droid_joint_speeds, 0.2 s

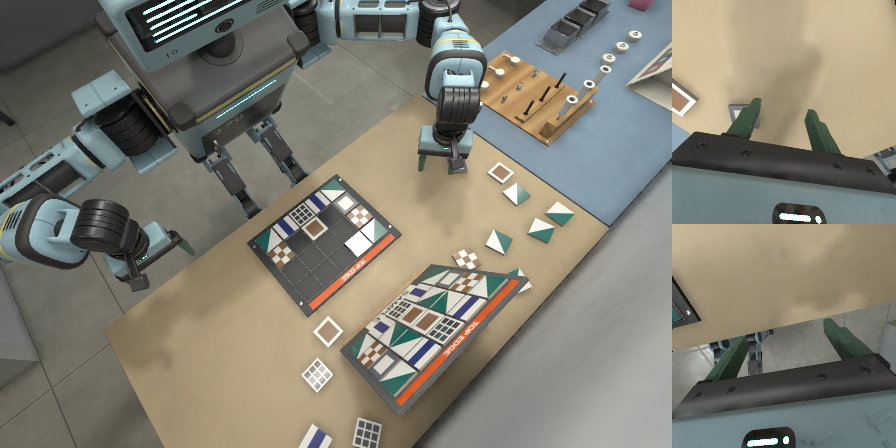R joints 138 86 -88 135 -78 101 -130, 348 -371 89, 0 0 -100, -1 -100 0, 105. L joints 126 47 -85 94 92 -96 -3, 559 268 54, 0 0 -100, -78 -63 0, 62. Torso joints 305. Base. Camera 800 -210 774, -36 24 -90, 65 75 -7

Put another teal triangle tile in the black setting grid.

[0.03, -0.01, 0.03, 0.00, 0.03, 0.03, 0.01, 0.05, 0.09, 0.11, -0.17, -0.59, 0.00, 0.08, -1.36, 0.44, -0.012, 0.000, 0.000, 0.00]
